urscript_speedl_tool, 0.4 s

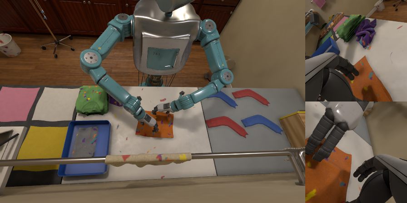R 47 820 238, -2 99 -13, 91 -3 -42, 62, tips 15 8 125, 21 85 125, 4 85 125. L 130 828 339, -1 100 0, 100 1 0, 61, tips 15 -9 124, 21 -85 126, 4 -85 126. Base. Camera 905, 8 89 45, 100 -9 0

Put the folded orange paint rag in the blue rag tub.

speedl(in_tool([0.018, 0.094, 0.038, -0.04, -0.12, -0.63]), a=5) # right
rq_move(90) # right
set_thumb([0.000, 0.000, 0.000]) # right
set_index([0.000, 0.000, 0.000]) # right
set_middle([0.000, 0.000, 0.000]) # right
speedl(in_tool([-0.001, -0.054, 0.019, 0.00, 0.00, 0.00]), a=5) # left
rq_move(91) # left
set_thumb([0.000, 0.000, 0.000]) # left
set_index([0.000, 0.000, 0.000]) # left
set_middle([0.000, 0.000, 0.000]) # left
set_base([0.000, 0.000, 0.000])
